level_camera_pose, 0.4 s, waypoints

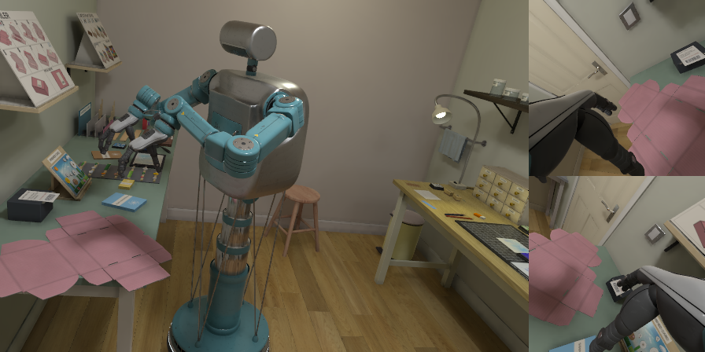R -459 506 1442, 0 100 0, -79 0 -61, 96, tips 15 -12 123, 21 106 124, 4 106 125. L -311 471 1180, 0 100 0, 79 0 61, 96, tips 15 12 123, 21 -106 124, 4 -106 125. Base. Camera 1570, 5 34 94, 99 -16 0
R385627611500600500421500439096t500500500i500500500m500500500 L422618545500600500579500561096t500500500i500500500m500500500 B500500500

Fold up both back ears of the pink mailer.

R385627610 B519434565
